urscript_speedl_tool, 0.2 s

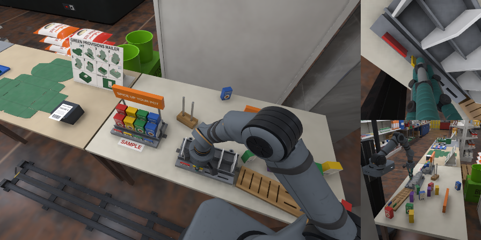R 84 766 279, 0 100 0, 32 0 95, 10. Base. Camera 815, 0 81 59, 100 0 0

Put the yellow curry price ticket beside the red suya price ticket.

speedl(in_tool([0.000, -0.001, 0.025, 0.00, 0.00, 0.00]), a=5)
rq_move(238)
set_base([0.000, 0.000, 0.00])
